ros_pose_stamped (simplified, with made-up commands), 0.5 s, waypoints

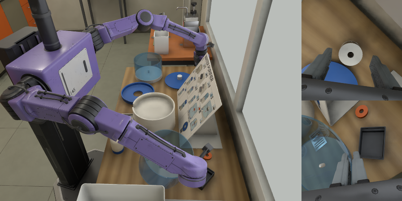R 644 -162 104, -10 59 -80, 95 -18 -24, 9. L 586 580 73, 11 11 -99, 70 -72 0, 78. Base. Camera 694 -674 850, -27 73 -63, 95 31 -5
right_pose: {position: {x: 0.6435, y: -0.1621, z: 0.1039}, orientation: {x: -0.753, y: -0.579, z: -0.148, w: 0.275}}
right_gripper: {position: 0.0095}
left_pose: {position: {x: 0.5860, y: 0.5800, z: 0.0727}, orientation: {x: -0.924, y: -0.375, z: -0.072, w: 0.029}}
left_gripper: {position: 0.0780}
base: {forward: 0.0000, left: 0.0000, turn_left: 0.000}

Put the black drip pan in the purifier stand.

right_pose: {position: {x: 0.6194, y: -0.1740, z: 0.1264}, orientation: {x: -0.722, y: -0.615, z: -0.137, w: 0.286}}
right_gripper: {position: 0.0055}
left_pose: {position: {x: 0.5868, y: 0.5794, z: 0.0722}, orientation: {x: -0.924, y: -0.375, z: -0.072, w: 0.030}}
